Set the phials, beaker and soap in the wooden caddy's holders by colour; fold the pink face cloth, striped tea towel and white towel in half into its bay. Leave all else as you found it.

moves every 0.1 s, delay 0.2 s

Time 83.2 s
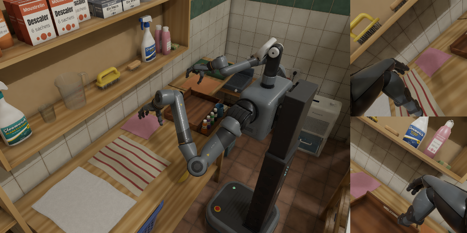C538 R530721633466594504416468544069t517504624i527589625m506589625r487540566e654689648 L468718526500600500577500436096t517513622i529394623m506393625r482393621e523731455

R526518501497510485500e500501500
R524516500497508487500e501505499
R520511500498506490500e501504499
R515509499499504492500
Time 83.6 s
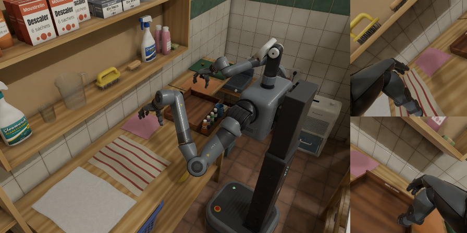C538 R543731634489599502420490560069t517504624i527589625m506589625r487540566e655690648 L468718526500600500577500436096t517513622i529394623m506393625r482393621e523731456

R510506499499503494500
hold
R501500500
hold
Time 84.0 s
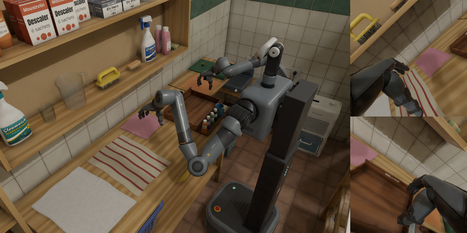C538 R549735634499600500423499564069t517504624i527589625m506589625r487540566e655691647 L468718526500600500577500436096t517513622i529394623m506393625r482393621e524731455

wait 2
R499499500t500505500i500495500m500494500 L502501505t500495501i499505501m500506500r501506500
R498498501t500511500i499490500m500489500 L505502513t500489502i499511501m500511500r501511500
R497496503t500512500i499489500m500488500 L510503524t500489501i499511501m500512500r501512500
R497494504t500501500i500501500m500499500 L514504533t500488500i499512500m500512500r501512500
